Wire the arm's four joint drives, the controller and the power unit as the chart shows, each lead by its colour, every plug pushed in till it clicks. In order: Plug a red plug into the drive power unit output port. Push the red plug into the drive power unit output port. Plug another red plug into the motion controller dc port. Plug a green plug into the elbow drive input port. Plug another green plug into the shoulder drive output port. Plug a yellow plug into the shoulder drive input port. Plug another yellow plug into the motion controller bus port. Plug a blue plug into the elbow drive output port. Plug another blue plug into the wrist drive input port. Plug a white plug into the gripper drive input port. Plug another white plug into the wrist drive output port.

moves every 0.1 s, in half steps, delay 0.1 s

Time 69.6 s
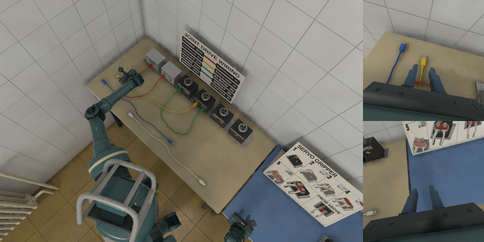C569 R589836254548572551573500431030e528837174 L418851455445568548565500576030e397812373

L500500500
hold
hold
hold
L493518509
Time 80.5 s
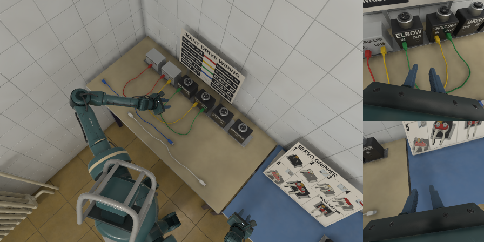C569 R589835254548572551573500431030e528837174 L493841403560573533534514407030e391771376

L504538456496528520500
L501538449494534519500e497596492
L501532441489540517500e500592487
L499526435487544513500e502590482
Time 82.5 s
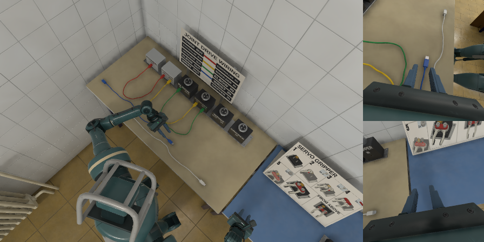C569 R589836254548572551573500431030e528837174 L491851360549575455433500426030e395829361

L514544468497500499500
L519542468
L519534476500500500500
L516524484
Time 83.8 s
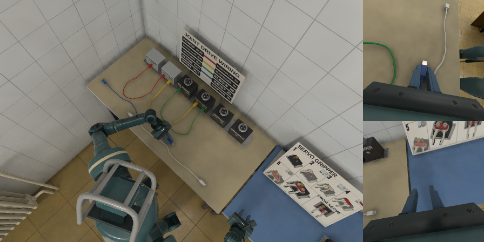C569 R589836254548572551573500431030e528837174 L496862352550574455433500426015e397834357

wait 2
L484478516
L469454534500498500500
L470434548500486500500
L485432556500472500500
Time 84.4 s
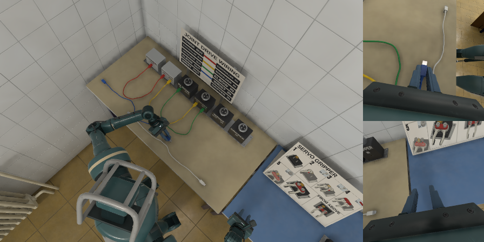C569 R589836254548572551573500431030e528837174 L492856357550574456434500425015e394832358

L503454564500456500500
L517480568500444500500
L524498568500438500500
L525500567500436500500e509518489
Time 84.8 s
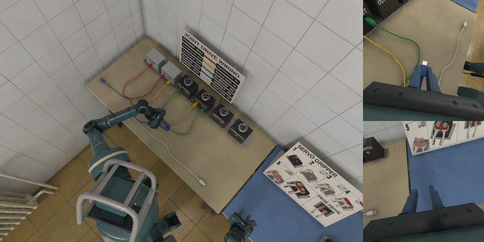C569 R589836254548572551573500431030e528837174 L493847370562574475463499407015e391828359

L525502567500438500500
L524502568502438499500
L522502569503438501500
L519502567503438501500
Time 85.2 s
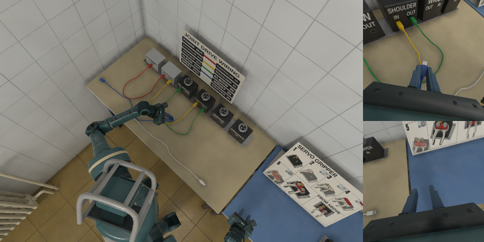C569 R589836254548572551573500431030e528837174 L498848385567574504507499400015e394832357

L519502567500438500500
L519502567500438500500
L523504572500438500500
L527508577503440501500
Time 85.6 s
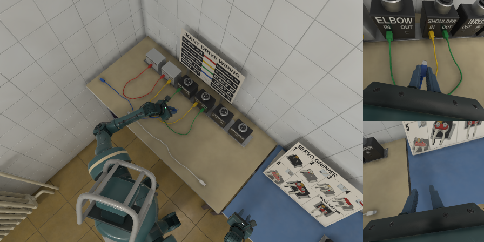C569 R589836254548572551573500431030e528837174 L502848399558575532549499413015e402836358

L537518582503454501500
L545524580500472500500
L541524564500488500500
L530518543
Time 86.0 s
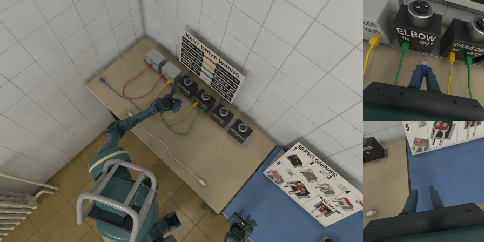C569 R589836254548572551573500431030e528837174 L510852416546575548572499431015e419839360

L514508521
L504502505
L500500500
hold
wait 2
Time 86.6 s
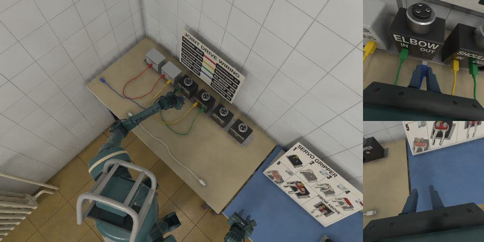C569 R589836254548572551573500431030e528837174 L513854420546575548572500431015e424838362

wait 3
L507500508
L514500516499498498500
L517500518
L513498514
L513498513
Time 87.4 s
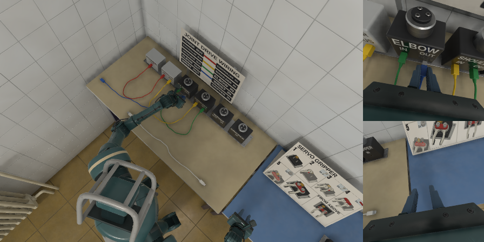C569 R589836254548572551573500431030e528837174 L515854422546574548573499432015e426837362

L513500513
L509502507
hold
hold
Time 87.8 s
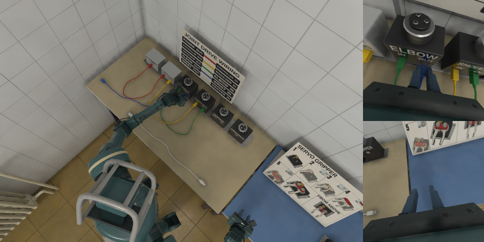C569 R589836254548572551573500431030e528837174 L517853424546574548573499432015e429837363

L506502506
L510502511
L513502514
L514502516
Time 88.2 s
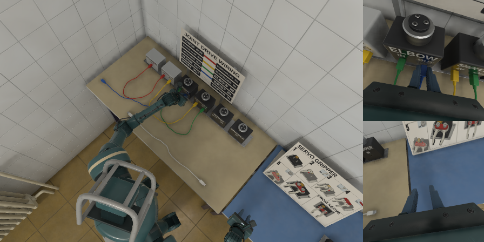C569 R589835254548572551573500431030e528837174 L518853425546575548573499432015e430836363

L510502511
L510502511
hold
hold
L504502505
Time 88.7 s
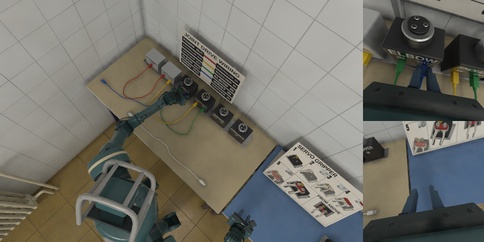C569 R589835254548572551573500431030e528837174 L518853425546575547573499432015e431836364

L499502498
L497502499
L499502498
hold
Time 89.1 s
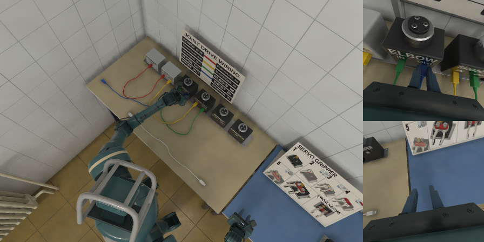C569 R589836254548572551573500431030e528837174 L518853425546574548573499432015e430836363

hold
L499502498500502500515
hold
L499502498498500501500
hold
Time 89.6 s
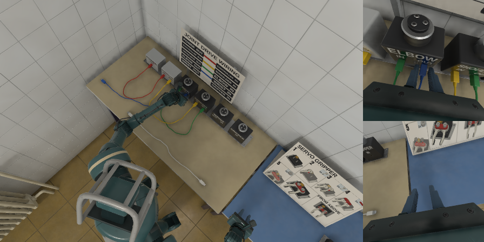C569 R589836254548572551573500431030e528837174 L518854425547574548572499431028e430836363

hold
hold
L493484492
L481458481
L456446471502496499500
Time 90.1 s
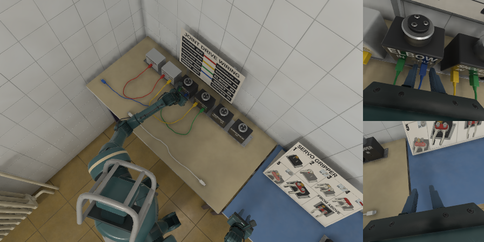C569 R589836254548572551573500431030e528837174 L518853425547574548573499431030e430836363

L424454465502488499500
L397472478500474500500
L382490509502460499500
L376502532502452499500e440512474
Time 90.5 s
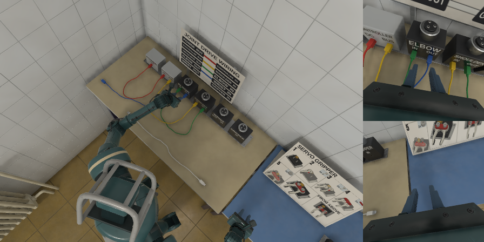C569 R589836254548572551573500431030e528837174 L503844419542574552579499438030e418837362

L372506540502450499500
L370506541503448501500
L370504539504446501500
L370504539504448501500
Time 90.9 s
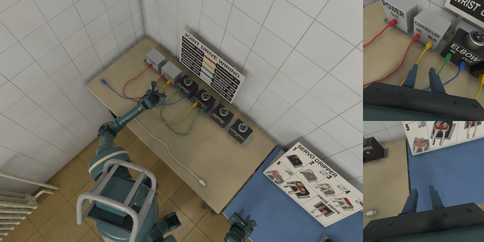C569 R589836254548572551573500431030e528837174 L477844426522573565595499469030e407839357

L369506537503448501500
L367506538503446501500
L369506537503446503500
L368506535503446503500
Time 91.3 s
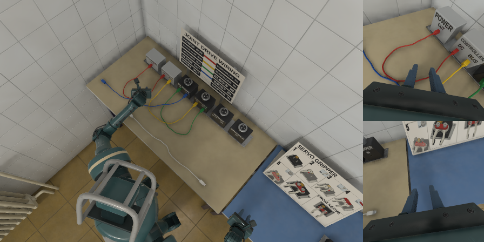C569 R589836254548572551573500431030e528837174 L450845433497571570600499505030e400840352

L369504532503448503500
L371506530503448503500e485494501
L371508530503448503500e487490506
L375514530503450501500e493490509
